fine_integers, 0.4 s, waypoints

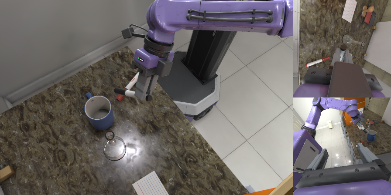R 352 -100 346, 5 91 -42, 100 -6 -2, 94. L 569 291 179, 47 26 -84, 87 4 50, 15. Camera 745 528 754, -27 -35 -90, -82 58 3
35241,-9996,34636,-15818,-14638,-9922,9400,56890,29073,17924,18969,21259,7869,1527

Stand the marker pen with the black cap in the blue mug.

35230,-9994,34648,-15816,-14638,-9923,9400,60116,24883,21904,23651,16041,11283,46
